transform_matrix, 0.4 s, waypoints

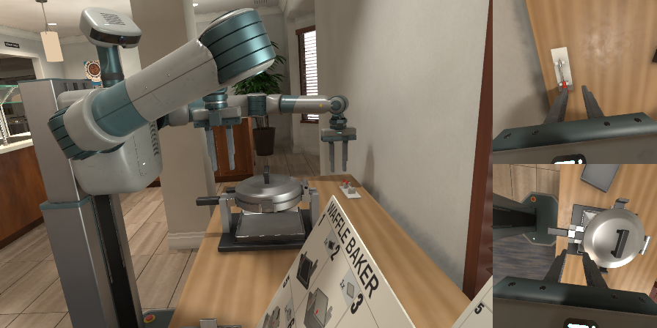R 361 -56 996, 1 0 -100, 100 -3 1, 40. L 772 325 851, -1 -1 -100, -100 -2 1, 36. Base. Camera 500 -920 1217, -8 97 -25, 99 6 -9
right matrix: 0.028 1.000 0.005 0.361 1.000 -0.028 -0.002 -0.056 -0.002 0.005 -1.000 0.996; gripper: 0.040
left matrix: 0.018 -1.000 -0.014 0.772 -1.000 -0.018 -0.008 0.325 0.007 0.014 -1.000 0.851; gripper: 0.036
base: 0.000 0.000 0.000

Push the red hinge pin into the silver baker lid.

right matrix: 0.027 1.000 -0.001 0.344 1.000 -0.027 -0.002 -0.062 -0.002 -0.001 -1.000 0.994
left matrix: 0.024 -1.000 -0.002 0.803 -1.000 -0.024 -0.006 0.340 0.006 0.002 -1.000 0.837
